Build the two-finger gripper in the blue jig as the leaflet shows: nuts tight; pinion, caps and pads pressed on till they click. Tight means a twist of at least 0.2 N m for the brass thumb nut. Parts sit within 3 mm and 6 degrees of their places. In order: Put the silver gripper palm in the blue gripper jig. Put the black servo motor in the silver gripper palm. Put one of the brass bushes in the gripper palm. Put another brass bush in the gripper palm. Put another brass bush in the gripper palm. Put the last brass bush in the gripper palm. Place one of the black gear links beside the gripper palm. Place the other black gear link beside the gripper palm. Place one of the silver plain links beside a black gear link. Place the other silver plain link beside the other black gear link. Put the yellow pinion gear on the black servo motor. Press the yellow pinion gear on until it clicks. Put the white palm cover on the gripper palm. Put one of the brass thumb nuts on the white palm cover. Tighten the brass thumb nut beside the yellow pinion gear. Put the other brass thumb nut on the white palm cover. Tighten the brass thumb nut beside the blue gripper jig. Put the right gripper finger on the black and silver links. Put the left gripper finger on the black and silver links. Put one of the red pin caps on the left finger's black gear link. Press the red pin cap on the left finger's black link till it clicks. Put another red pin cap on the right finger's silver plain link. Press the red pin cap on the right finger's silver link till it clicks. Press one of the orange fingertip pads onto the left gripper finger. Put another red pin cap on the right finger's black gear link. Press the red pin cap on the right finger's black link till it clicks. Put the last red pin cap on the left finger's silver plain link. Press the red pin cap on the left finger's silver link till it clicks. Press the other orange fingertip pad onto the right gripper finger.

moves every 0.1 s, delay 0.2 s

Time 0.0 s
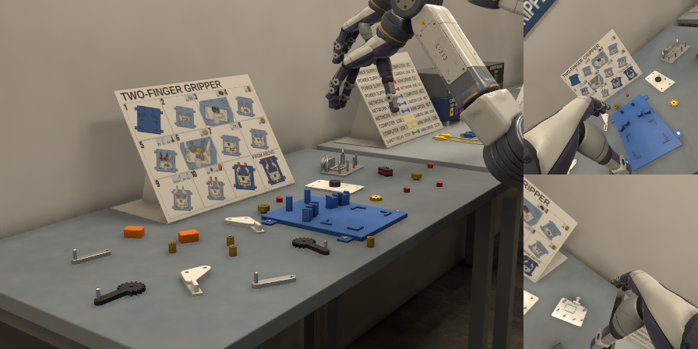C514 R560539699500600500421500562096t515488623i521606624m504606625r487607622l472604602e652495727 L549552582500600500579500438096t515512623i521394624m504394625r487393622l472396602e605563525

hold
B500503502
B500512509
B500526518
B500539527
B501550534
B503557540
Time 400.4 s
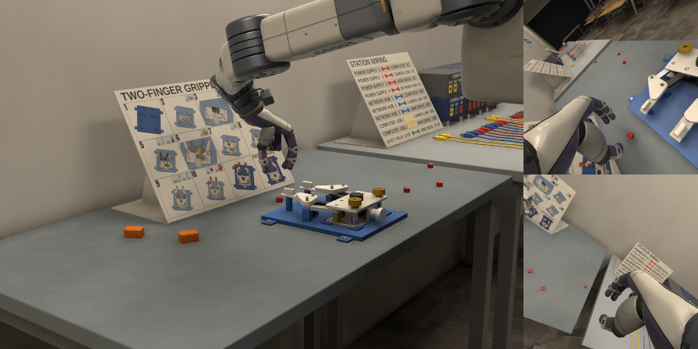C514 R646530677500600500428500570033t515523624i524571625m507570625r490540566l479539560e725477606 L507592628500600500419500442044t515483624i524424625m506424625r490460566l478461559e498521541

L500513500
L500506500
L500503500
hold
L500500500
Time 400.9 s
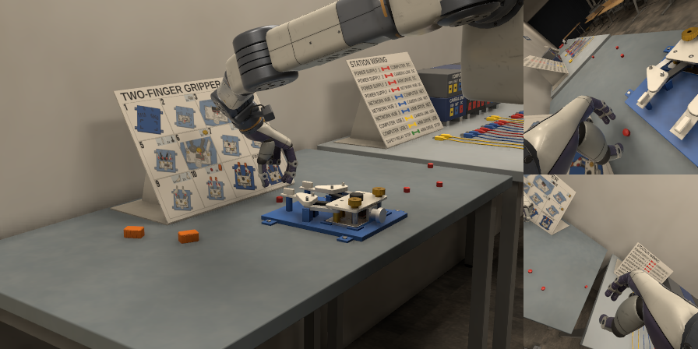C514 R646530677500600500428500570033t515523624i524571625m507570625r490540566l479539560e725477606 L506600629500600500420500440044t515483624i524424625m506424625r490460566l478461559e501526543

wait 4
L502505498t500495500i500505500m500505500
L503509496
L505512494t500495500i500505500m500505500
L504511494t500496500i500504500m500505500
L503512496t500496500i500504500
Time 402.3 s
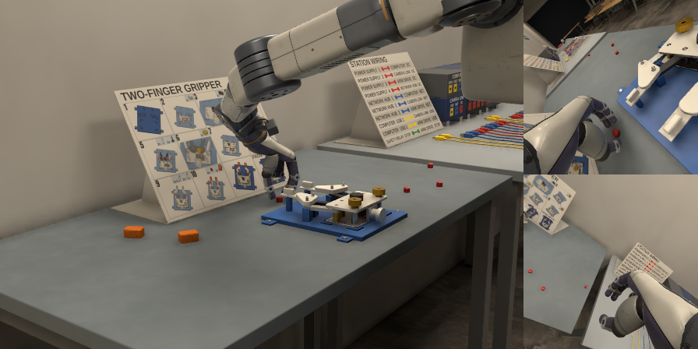C514 R646530677500600500428500570033t515523624i524571625m507570625r490540566l479539560e725477606 L508607627500600500420500441025t515473624i524432625m506433625r490460565l479461559e502530541

Lt500502501l500500501
L500501500i500499501m500498501
hold
Lt500501500
hold
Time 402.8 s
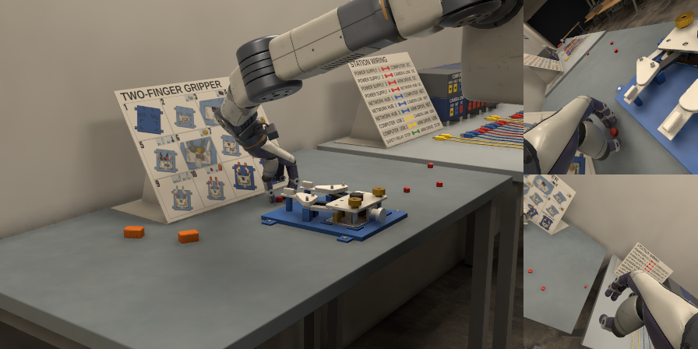C514 R646530677500600500428500570033t515523624i524571625m507570625r490540566l479539560e725478606 L508609627500600500420500441025t515473624i524433625m506433625r490460566l479461559e502530542

hold
Lt500495500i500506500m500505500
hold
Lt500495500i500507500m500505500
Lt500495500i500506500m500505500
Lt500496500i500507500m500505500
Lt500496500i500507499m500505500
Lt500500499i500507499m500501500
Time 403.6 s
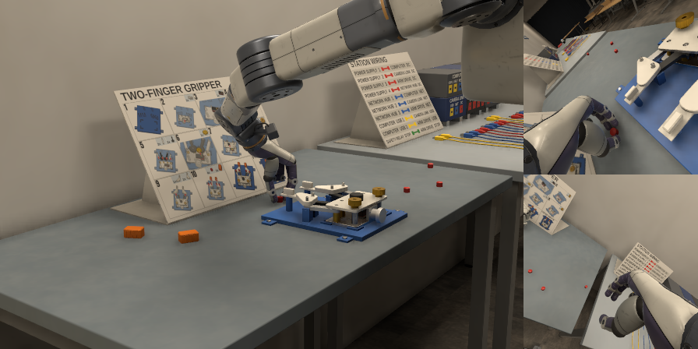C514 R646530677500600500428500570033t515523624i524571625m507570625r490540566l479539560e725478606 L508609627500600500420500441013t515467624i524440626m506439625r490460566l479461560e502530542

Lt500496499i499502499m500502499r500500499
Lr500500498l500500498
Lt501494499r500500497
Lt501495499l500500498
Lr500499498
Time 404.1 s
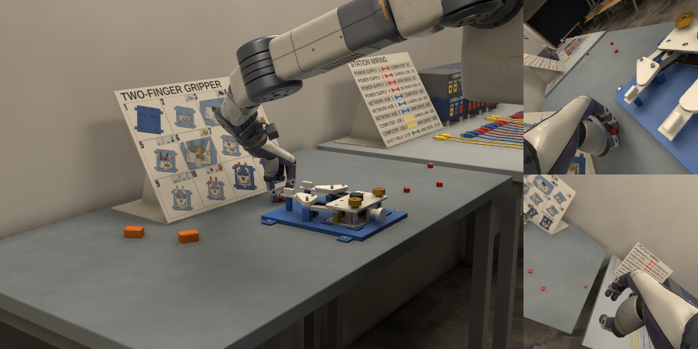C514 R646530677500600500428500570033t515523624i524571625m507570625r490540566l479539560e725478606 L508609627500600500420500441008t515467625i524445626m506442625r490460565l479461559e502530542

hold
hold
L500499500
L500497500
L500494500
L500490500
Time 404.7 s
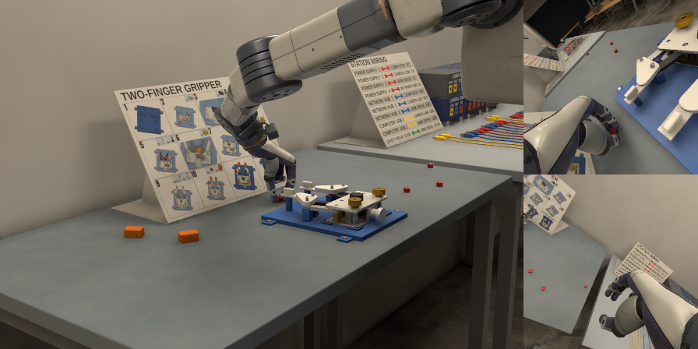C514 R646530677500600500428500570033t515523624i524571625m507570625r490540566l479539560e725478606 L508609627500600500420500441008t515466625i524444626m506441626r490459562l478461557e502530542

L500479500
L500468500
L501460497
L504460492e483476484
L509468480e480477474
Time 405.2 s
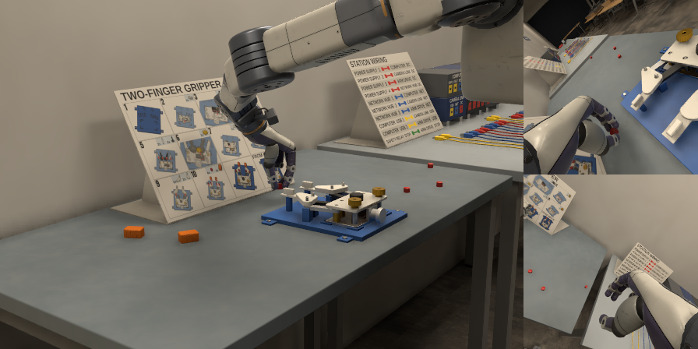C514 R646530677500600500428500570033t515523624i524571625m507570625r490540566l479539560e725478606 L508599627500600500420500441008t515466625i524444626m506441626r490459562l478461557e499526540

L514479468e480483466
L520490456e480487455
L523496450e483491452
L525500446e486492451
L524501448500500499500e490494455
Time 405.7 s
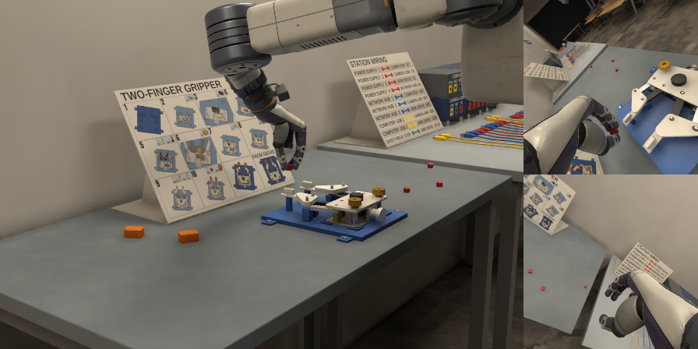C514 R646530677500600500428500570033t515523624i524571625m507570625r490540566l479539560e725478606 L514588614499600500420499440008t515466625i524444626m506441626r490459562l478461557e490517526

L520505457e494497464
L516510467e497500474
L509512481
L504510491
L501506498
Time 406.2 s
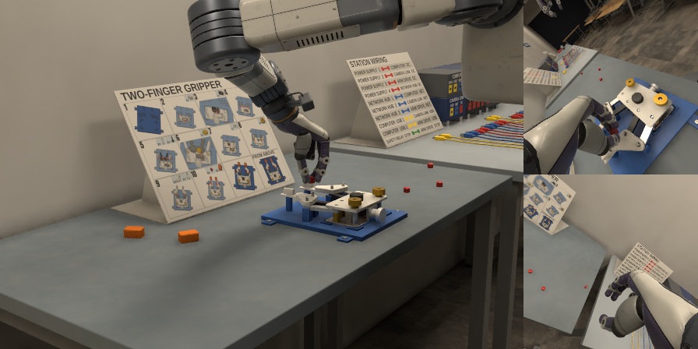C514 R646530677500600500428500570033t515523624i524571625m507570625r490540566l479539560e725478606 L524590592500600500420500440008t515466625i524444626m506441626r490459562l478461557e485514507

hold
hold
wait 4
L499501500
hold
L499502499
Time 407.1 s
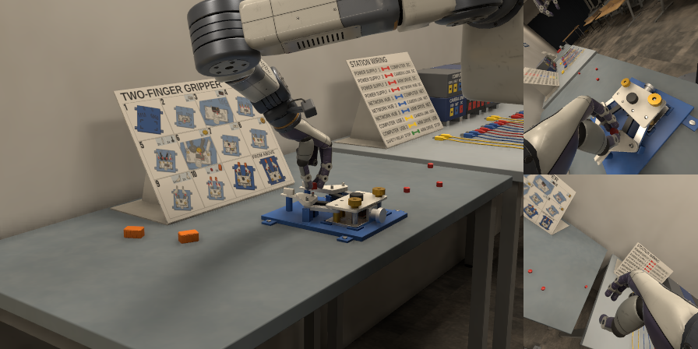C514 R646530677500600500428500570033t515523624i524571625m507570625r490540566l479539560e725477606 L525592591500600500420500440008t515466625i524444626m506441626r490459562l478461557e485515506

L499503500
L499504500
L500504500t499496499m500503499l501499499
L500504500
L500505500
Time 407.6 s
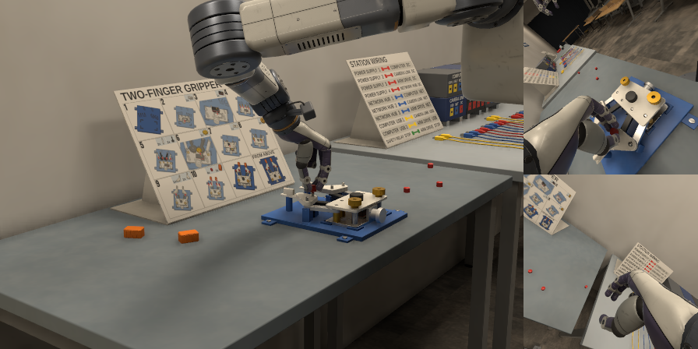C514 R646530677500600500428500570033t515523624i524571625m507570625r490540566l479539560e725477606 L524593591500600500420500440008t515466625i524444626m506441626r490459562l478461557e486516506

L500505500
L500504500
hold
L500501500
hold
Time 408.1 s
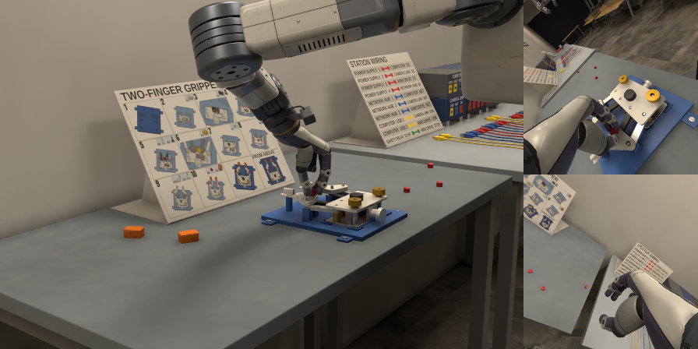C514 R646530677500600500428500570033t515523624i524571625m507570625r490540566l479539560e725477606 L524595591500600500420500440008t514466625i524444626m506441626r490459562l479460556e486517506

hold
Lt501496499m500502499
Lt500498500i500501500m500501500
Lt500501500i500499500m500499500
Lt500503500i500497500m500497500
Lt500505500i500495500m500495500
Li500493500r500500501l500500501
Lt500502500i500495500m500498500r500500502l500500502
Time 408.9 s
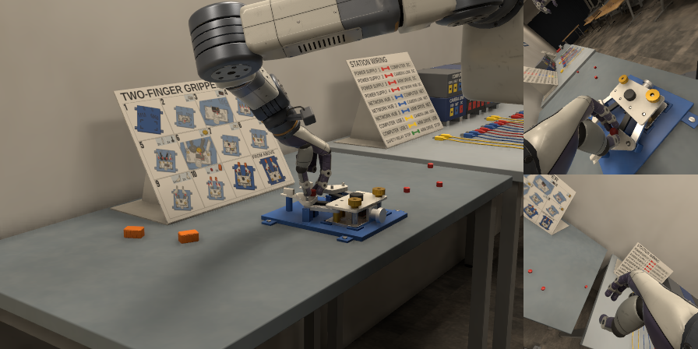C514 R646530677500600500428500570033t515523624i524571625m507570625r490540566l479539560e725477606 L524596591500600500420500440011t515467625i524443626m506440626r490459562l479460556e486517506

Lr500501503l500501502
Lt501499500r500500502
Lr500500502l500500501
Lr500500501l500500501
hold
L500499500
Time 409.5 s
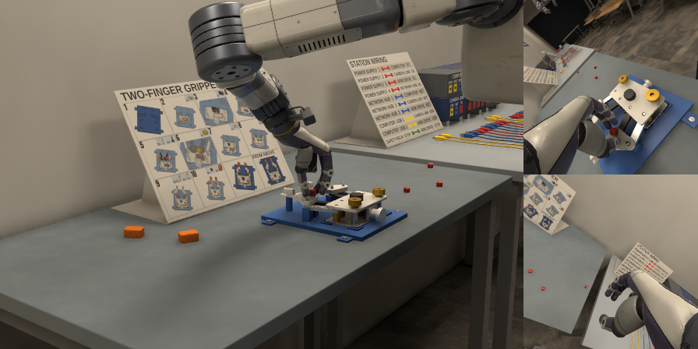C514 R646530677500600500428500570033t515523624i524571625m507570625r490540566l479539560e725477606 L524596591500600500420500440019t515470625i524436626m506436626r490459565l479461559e486518506

L500497500
L500494500
L501492500
L502490501
L504492503
L506495506
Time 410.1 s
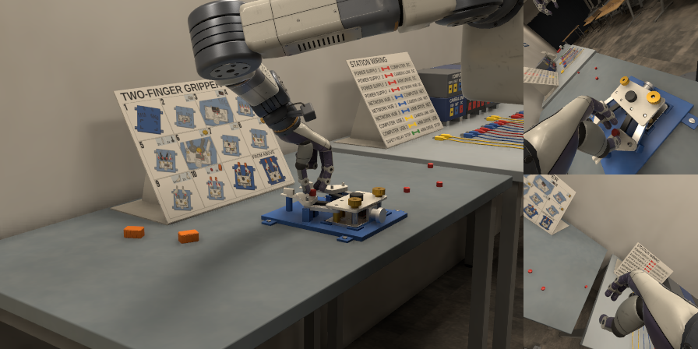C514 R646530677500600500428500570033t515523624i524571625m507570625r490540566l479539560e725477606 L525593591500600500420500440019t515470625i524436626m506436626r490459566l478461559e486517505

L507498507
L507500507
L505502505
L503504502
L501504500500499500500
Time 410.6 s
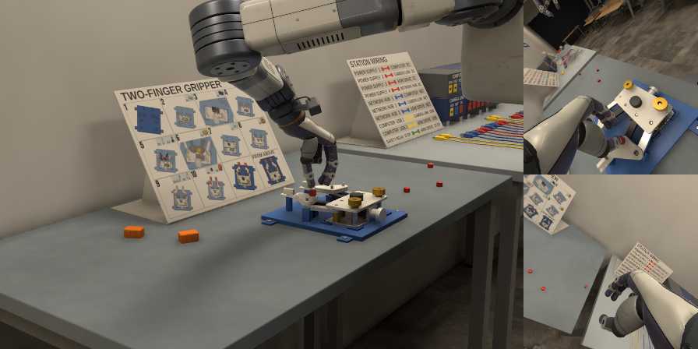C514 R646530677500600500428500570033t515523624i524571625m507570625r490540566l479539560e725477606 L527592594500600500420500440019t515470625i524436626m506436626r490459566l478461559e486516508

L500504500
L500503500
hold
hold
Lt499500500
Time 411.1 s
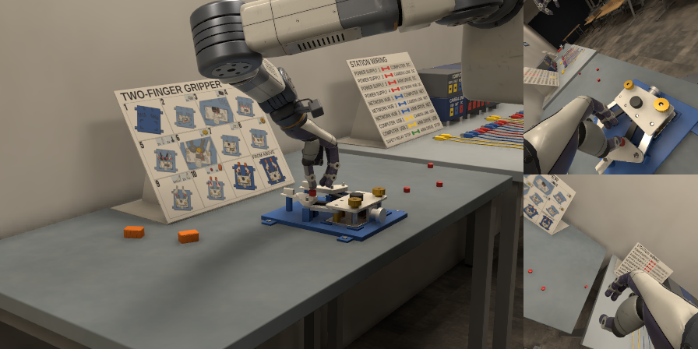C514 R646530677500600500428500570033t515523624i524571625m507570625r490540566l479539560e725477606 L528593594500600500420500440019t515470625i524436626m506436626r490459566l478461559e486517509

L500504499t499500499
L500507499
L500509499
L500510500
L500511500
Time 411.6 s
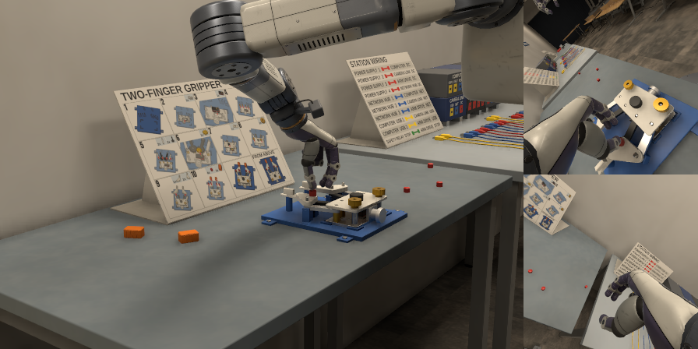C514 R646530677500600500428500570033t515523624i524571625m507570625r490540566l479539560e725477606 L528593594500600500420500440019t515470624i524436626m506436626r490459566l478461559e486517509

L500511500
L500512499t499499501
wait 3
Lt498499501
L500512499t498503501i500497500m500496500
L500508499t498504501e500501500
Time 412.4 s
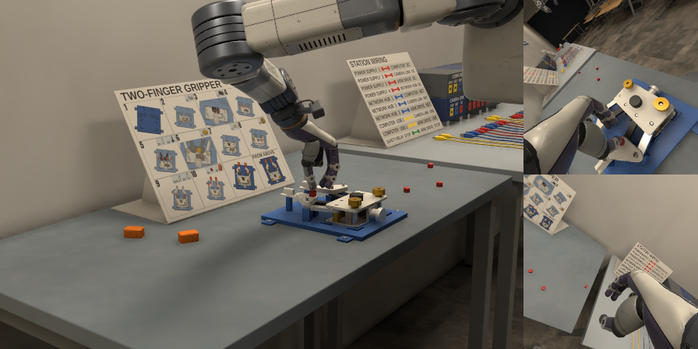C514 R647530677500600500428500570033t515523624i524571625m507570625r490540566l479539560e725477606 L528593594499600500420499440019t516470624i524436626m506436626r490459566l478461559e486517509

L500503500
L502494502t498505501
L505484505
L513481513501498499500t500503500
L523487521501497500500t501500499
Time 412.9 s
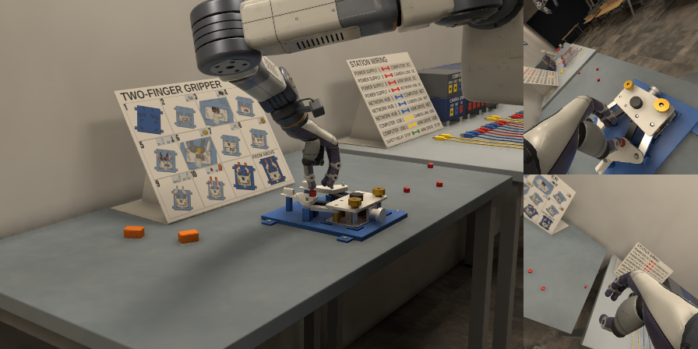C514 R646530677500600500428500570033t515523624i524571625m507570625r490540566l479539560e725478606 L528592595500600499420499440026t514474625i524433626m506432626r490459566l478461559e486516510

L533496530500496500500t501499499e506497535
L538499536500495500500e510496545
L541499540500494500500e513496548
L542500539500494500500e517498549
L542500539501494500500e520500548
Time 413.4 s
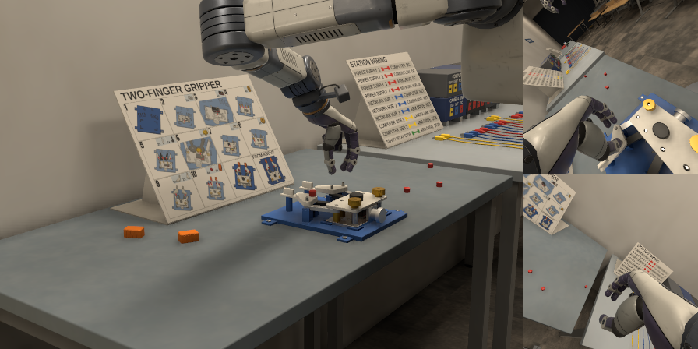C514 R646530677500600500428500570033t515523624i524571625m507570625r490540566l479539560e725478606 L541587607500600500424500435026t514474624i524433626m506432626r490459566l478461559e488513522

L542500539501494500500e524501548
L542504539501495500500e526504544
L542508540500495500500e531507544
L542516540500494500500e536514543
L541522539501494500500e539517540
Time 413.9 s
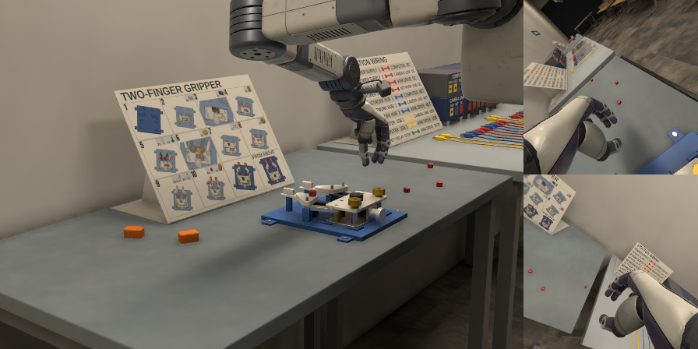C514 R646530677500600500428500570033t515523624i524571625m507570625r490540566l479539560e725478606 L562588626500600500430500428026t514474624i524433626m506432626r490459566l478461559e498513545

L537526534501495500500e539522533
L532524530501496500500e536529522
L522517521501497500500e527528512
L513511512501498500500e517521505
L504504505e507510502
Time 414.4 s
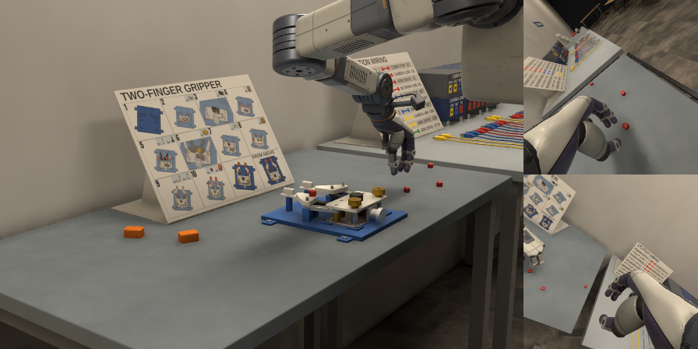C514 R646530677500600500428500570033t515523624i524571625m507570625r490540566l479539560e725477606 L580598643500600499437500423026t514474624i524433626m506432626r490459566l478461559e516522562

hold
hold
hold
L500501500
hold
hold
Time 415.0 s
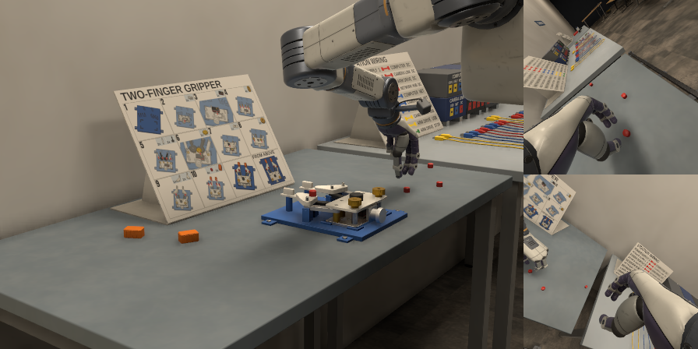C514 R646530677500600500428500570033t515523624i524571625m507570625r490540566l479539560e725478606 L582600645500600500437500422026t514474624i524433626m506432626r490459566l478461559e520528564

hold
L502504498
L503508496e502511496
L505512495e503516494
L504512495e504517494
L503512496e504515495
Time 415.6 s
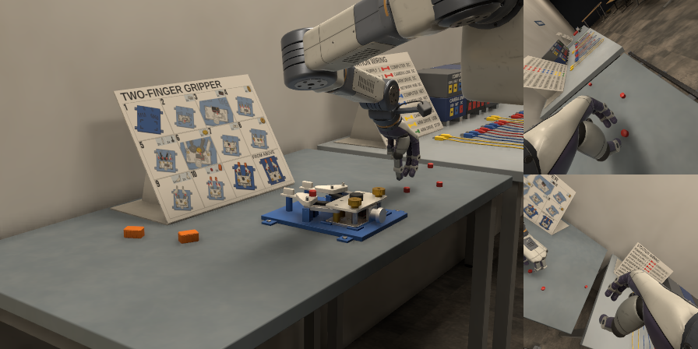C514 R646530677500600500428500570033t515523624i524571625m507570625r490540566l479539560e725478606 L582601645500600500437500422026t514474624i524433626m506432626r490459566l478461559e520529563

L501511499e505514495
L500510500e505513496
L500509500e505512496
L500506500e504511496
L499505500e503510496
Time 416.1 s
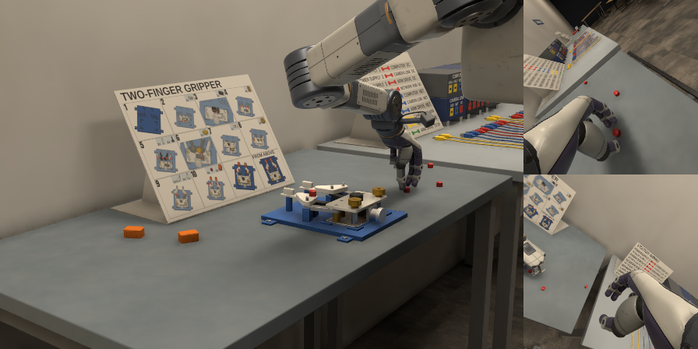C514 R646530677500600500428500570033t515523624i524571625m507570625r490540566l479539560e725477606 L584607643500600500437500422026t514474624i524433626m506432626r490459566l478461559e523537560

Le503509496
hold
L500501500
hold
Lm500500499
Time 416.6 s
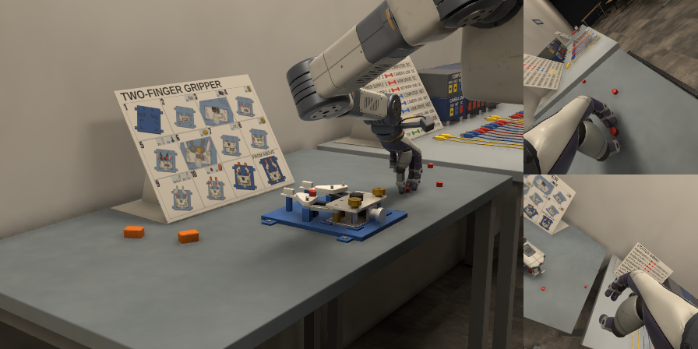C514 R646530677500600500428500570033t515523624i524571625m507570625r490540566l479539560e725477606 L583609643500600500437500422026t514474624i524433626m506433626r490459566l478461559e524541559

Lt501499500
hold
Lt501495500i500506499m500504500
Li500506500
Lt500495500i500505500m500504500
Lt500496500i500505500m500504500
Lt500496500i500505500m500504501
Lt500495500i500505500m500504501
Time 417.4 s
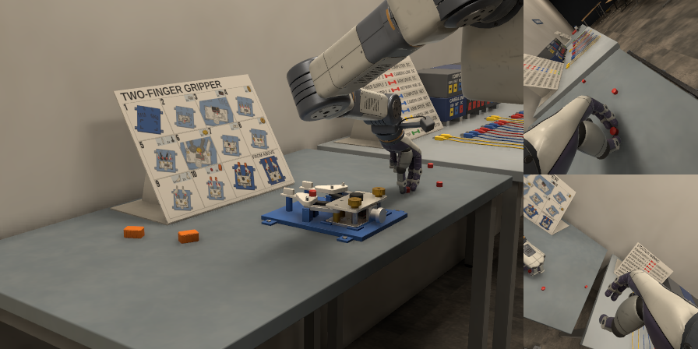C514 R646530677500600500428500570033t515523624i524571625m507570625r490540566l479539560e725477606 L584609643500600500437500422018t515470624i524439625m506437625r490459566l478461559e524541559

Lt500495500i500505500m500505500
Lt500494500i500506500m500506500
Lt500497499i500501499m500502499
Lt500495498i499501499r500500498l501500499
Li499500499l501500498
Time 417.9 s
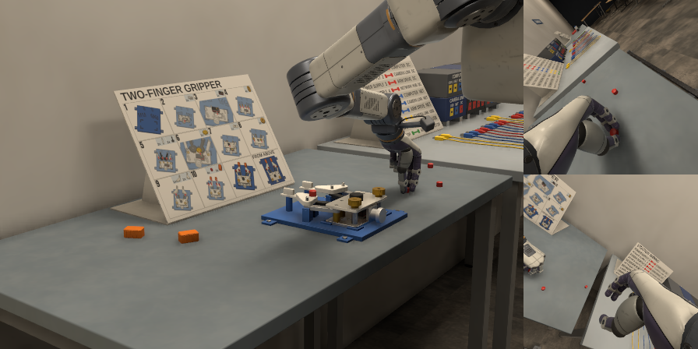C514 R646530677500600500428500570033t515523624i524571625m507570625r490540566l479539560e725477606 L584609643500600500437500422008t515467625i524446626m506442626r490459566l478461559e524541559

Lr500500497
Lm500502499l500500498
hold
hold
L500499500e501506498
L500497500e502508496
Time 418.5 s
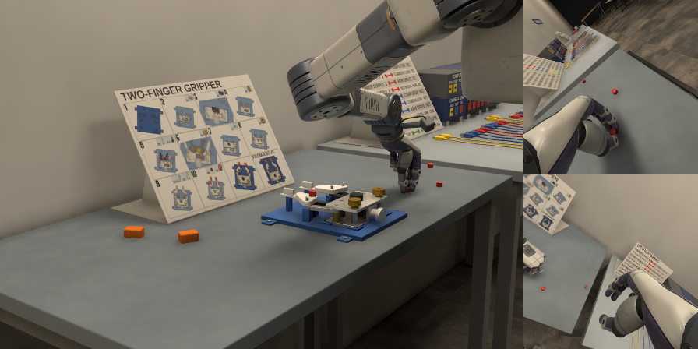C514 R646530677500600500428500570033t515523624i524571625m507570625r490540566l479539560e725477606 L584609643500600500437500422008t515467624i524445625m506442626r490459563l479461557e524541559

L500494500e501507496
L499489500e499502497
L498480498500498500500e493497498
L495468496500496500500
L485460489500491500500
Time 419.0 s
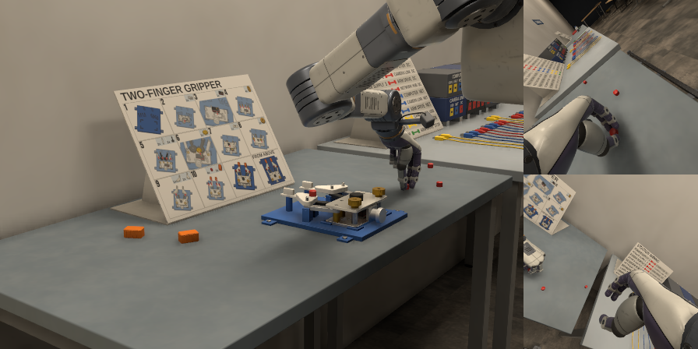C514 R646530677500600500428500570033t515523624i524571625m507570625r490540566l479539560e725478606 L583606643500600500438500422008t515466624i524445625m506442626r490460563l479461556e524543557

L474459481500486500500
L463468471500480500500
L456478466500476500500
L453490463499474500500
L452497463499474500500
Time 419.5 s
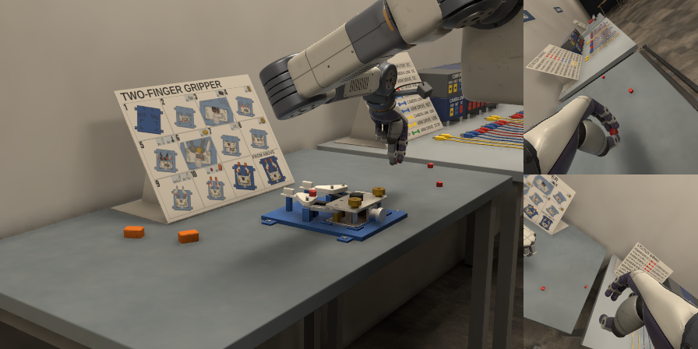C514 R646530677500600500428500570033t515523624i524571625m507570625r490540566l479539560e725478606 L572589635500600501456501410008t515466624i524445625m506442626r490460563l479461556e512539550

L453501463499474500500
L454502464499475500500e482504455
L460505469499478500500e487503462
L468509475499482501500e492503469
L480512484499488501500
